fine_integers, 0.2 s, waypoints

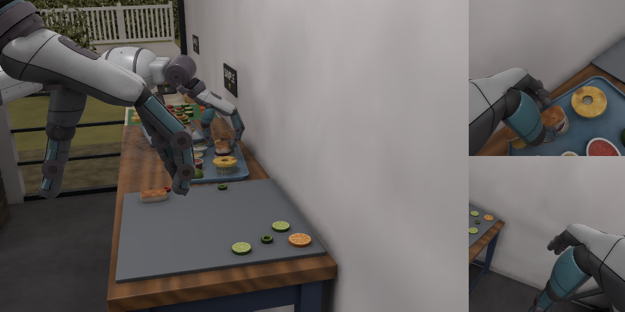R 582 -329 312, 1 0 -100, 100 0 1, 119, tips 21 -14 152, 30 130 154, 6 130 155. L 749 554 75, 0 0 -100, -100 -1 0, 48, tips 21 -24 153, 34 -92 154, 9 -92 155. Camera 679 -805 496, 7 94 -33, 100 -9 -3
58212,-32885,31202,22141,22182,169,11900,2131,-1359,15191,2994,12960,15360,576,13027,15451,74863,55381,7532,22323,-22072,-42,4756,2128,-2368,15326,3412,-9152,15433,916,-9175,15454

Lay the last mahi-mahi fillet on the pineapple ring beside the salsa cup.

58211,-32897,31228,22141,22182,172,11900,2124,-1353,15192,2996,12954,15362,572,13023,15453,74779,55252,9599,22228,-22170,-36,5184,2134,-2205,15278,3410,-9357,15430,913,-9382,15452
